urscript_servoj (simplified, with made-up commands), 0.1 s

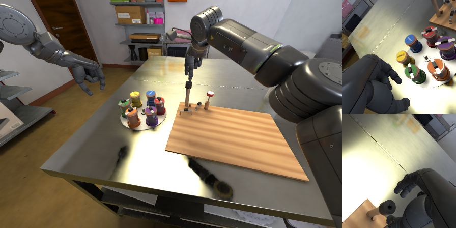R joints 118 10 -88 46 -101 76 -145, 717 -83 189, -1 0 -100, 100 3 -1, 43, tips 15 17 124, 23 76 126, 6 76 125, -10 40 66, -21 40 59. L joints 127 56 -91 89 101 -74 5, 566 276 197, -1 0 -100, -87 49 1, 17, tips 14 -24 125, 15 -70 125, 6 -43 74, -10 -41 66, -21 -39 60. Torso joints 175. Base. Head 0 30. Camera 174 3 414, 76 0 -65, 0 -100 0
right: servoj([2.0676, 0.1825, -1.5359, 0.8023, -1.7657, 1.3252, -2.5323])
right: rq_move(140)
right: set_thumb([0.015, 0.017, 0.124])
right: set_index([0.023, 0.076, 0.126])
right: set_middle([0.006, 0.076, 0.125])
right: set_ring([-0.010, 0.040, 0.066])
right: set_little([-0.021, 0.040, 0.059])
left: servoj([2.2096, 0.9770, -1.5966, 1.5455, 1.7701, -1.2957, 0.0935])
left: rq_move(209)
left: set_thumb([0.014, -0.024, 0.125])
left: set_index([0.015, -0.070, 0.125])
left: set_middle([0.006, -0.043, 0.074])
left: set_ring([-0.010, -0.041, 0.066])
left: set_little([-0.021, -0.039, 0.060])
set_torso([0.175])
set_base([0.000, 0.000, 0.0000])
set_head([-0.0003, 0.5294])

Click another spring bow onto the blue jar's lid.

right: servoj([2.0553, 0.1872, -1.5404, 0.8101, -1.7754, 1.3062, -2.5146])
right: rq_move(155)
right: set_thumb([0.015, 0.022, 0.123])
right: set_index([0.023, 0.071, 0.125])
right: set_middle([0.006, 0.073, 0.124])
right: set_ring([-0.010, 0.040, 0.065])
right: set_little([-0.022, 0.040, 0.058])
left: servoj([2.2103, 0.9766, -1.5964, 1.5466, 1.7703, -1.2959, 0.0947])
left: set_thumb([0.015, -0.024, 0.125])
left: set_index([0.015, -0.069, 0.125])
left: set_ring([-0.010, -0.040, 0.065])
left: set_little([-0.022, -0.039, 0.060])
set_base([0.000, 0.000, 0.0004])
set_head([0.0011, 0.5276])
